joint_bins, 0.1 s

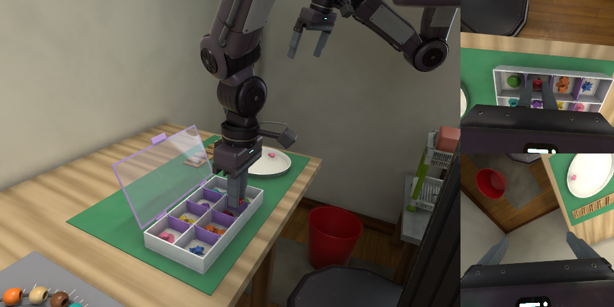R joints 0 13 -33 133 2 -114 49, 376 -73 1066, 26 -4 -96, 25 97 2, 110. L joints 44 83 -95 109 -42 -21 116, 268 404 838, 0 0 -100, -14 99 0, 17. Torso joints 871. Camera -19 819 1169, 54 -73 -42, -79 -61 3

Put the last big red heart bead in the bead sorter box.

128 128 128 128 128 128 128 255 125 124 127 123 133 128 126 0 128
